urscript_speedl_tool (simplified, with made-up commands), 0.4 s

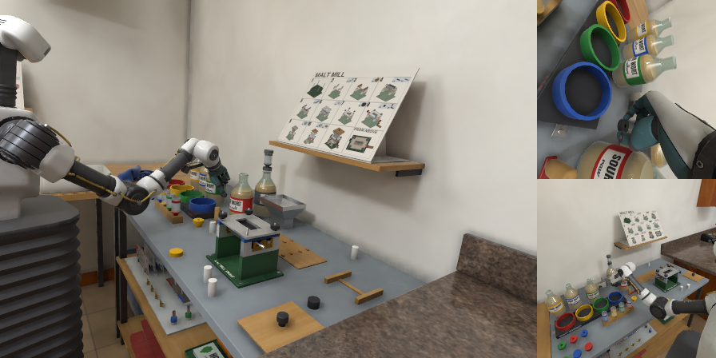R -156 371 1339, 47 88 8, -23 4 97, 10, tips 14 29 124, 15 65 125, 7 44 66, -9 40 59, -21 40 53. Base. Camera 471, 2 22 98, 100 -8 0

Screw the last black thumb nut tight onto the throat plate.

speedl(in_tool([-0.110, -0.174, -0.174, 0.10, -0.22, 0.40]), a=5)
rq_move(255)
set_thumb([0.000, 0.000, 0.000])
set_index([0.000, 0.000, 0.000])
set_middle([0.000, 0.003, -0.006])
set_ring([-0.001, 0.002, -0.003])
set_little([0.000, 0.001, -0.003])
set_base([0.000, 0.000, 0.000])
